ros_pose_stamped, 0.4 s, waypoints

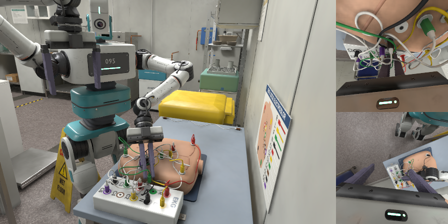R 370 -239 373, 0 0 -100, 0 100 0, 128. L 561 -99 87, 61 -34 -71, 49 87 0, 14. Base. Camera 1048 -482 538, -68 65 -34, 68 73 3
right_pose: {position: {x: 0.3701, y: -0.2394, z: 0.3727}, orientation: {x: 0.001, y: 1.000, z: 0.000, w: 0.000}}
right_gripper: {position: 0.1280}
left_pose: {position: {x: 0.5605, y: -0.0995, z: 0.0869}, orientation: {x: 0.235, y: 0.894, z: -0.095, w: 0.369}}
left_gripper: {position: 0.0136}
base: {forward: 0.0000, left: 0.0000, turn_left: 0.000}

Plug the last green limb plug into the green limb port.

right_pose: {position: {x: 0.3699, y: -0.2397, z: 0.3728}, orientation: {x: 0.001, y: 1.000, z: 0.000, w: 0.000}}
left_pose: {position: {x: 0.5920, y: -0.1092, z: 0.0883}, orientation: {x: 0.236, y: 0.894, z: -0.096, w: 0.369}}
left_gripper: {position: 0.0003}
base: {forward: -0.0002, left: 0.0000, turn_left: 0.000}
